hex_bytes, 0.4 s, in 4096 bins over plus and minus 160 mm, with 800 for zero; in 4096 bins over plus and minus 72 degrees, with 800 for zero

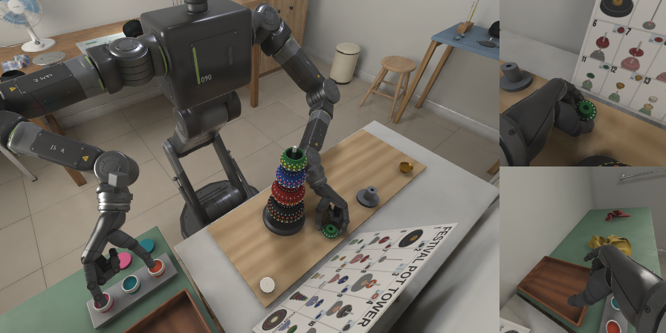R -243 520 186, 52 67 -52, -71 0 -71, 58, tips 15 -3 124, 15 97 125, 6 44 74, -10 41 66, -21 39 59. L 242 713 408, -15 72 -68, -98 0 21, 31, tips 16 -16 124, 15 -79 125, 6 -44 71, -10 -40 63, -21 -39 56. Base. Camera 1515, 0 73 68, 100 1 0

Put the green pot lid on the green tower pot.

80080080080080080063D8008008008008008008008008008008008008008008008B7800743800800800D568008008008008008008007FF7DD8018027DC7FA7F27E5800800800
